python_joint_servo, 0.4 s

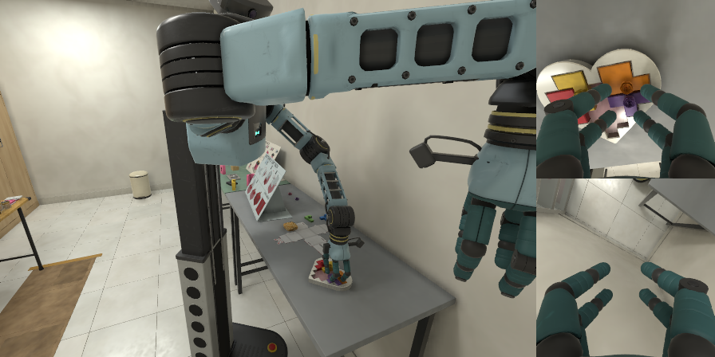R joints 116 67 -112 78 -81 94 124, 501 -460 439, 1 0 -100, 42 91 0, 34, tips 19 -25 131, 19 25 131, -19 25 131, -19 -24 131. L joints 51 4 -103 64 -122 62 6, 386 -15 36, 0 0 -100, 39 -92 0, 32, tips 18 24 130, 19 -24 131, -19 -19 130, -19 18 130. Torso joints 920. Base. Camera 318 -732 615, -21 92 -32, 97 22 0
right.servo_j([2.018, 1.173, -1.950, 1.360, -1.416, 1.633, 2.165])
right.gripper.move(0.034)
right.move_thumb(0.019, -0.025, 0.131)
right.move_index(0.019, 0.025, 0.131)
right.move_middle(-0.019, 0.025, 0.131)
right.move_ring(-0.019, -0.024, 0.131)
left.servo_j([0.898, 0.074, -1.795, 1.119, -2.126, 1.084, 0.098])
left.gripper.move(0.032)
left.move_thumb(0.018, 0.024, 0.130)
left.move_index(0.019, -0.024, 0.131)
left.move_middle(-0.019, -0.019, 0.130)
left.move_ring(-0.019, 0.018, 0.130)
torso.move(0.920)
base.move(0.000, 0.000, 0.000)

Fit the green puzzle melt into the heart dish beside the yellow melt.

right.servo_j([2.020, 1.173, -1.949, 1.365, -1.416, 1.634, 2.168])
right.move_ring(-0.019, -0.025, 0.130)
left.servo_j([0.979, 0.400, -1.840, 1.552, -2.175, 1.116, 0.106])
left.gripper.move(0.034)
left.move_thumb(0.018, 0.025, 0.131)
left.move_index(0.019, -0.025, 0.132)
left.move_middle(-0.019, -0.024, 0.131)
left.move_ring(-0.019, 0.024, 0.131)
